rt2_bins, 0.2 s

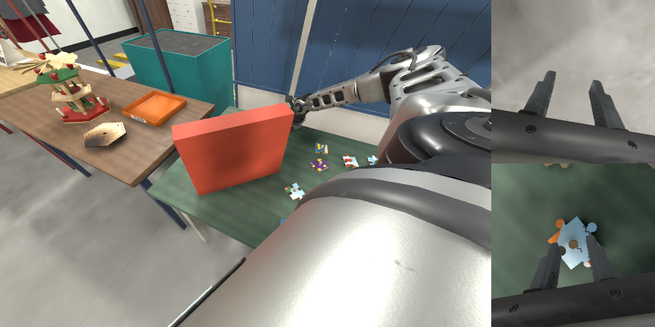R 451 -566 39, 40 -8 -91, -19 -98 0, 33. L 410 400 345, 0 0 -100, -93 38 0, 44. Base. Head -40 51. Camera 98 -49 547, 48 -40 -78, -64 -77 0

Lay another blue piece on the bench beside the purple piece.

0 130 128 120 128 128 128 178 128 128 128 128 128 128 153 128 128 128 128 128
